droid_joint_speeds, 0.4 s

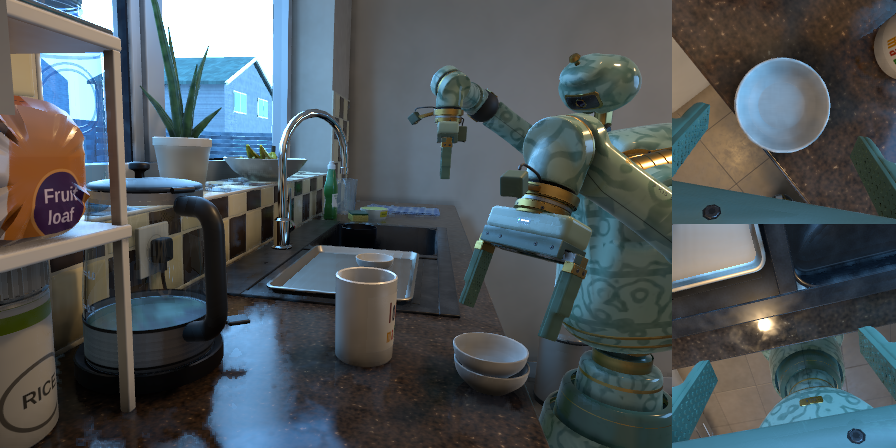R joints 138 10 -99 87 -90 110 -141, 446 3 218, 0 0 -100, 0 -100 0, 110. L joints -6 67 50 108 112 -137 85, 380 616 84, 28 24 -93, 64 -77 -1, 110. Torso joints 248. Camera 475 1166 267, 20 -97 -16, -98 -21 3

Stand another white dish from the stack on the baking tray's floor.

[0.00, 0.00, 0.00, 0.00, 0.00, 0.00, 0.00, 0.00, 0.19, -0.10, -0.28, -0.18, -0.38, 0.28, -0.32, 0.00, 0.000]
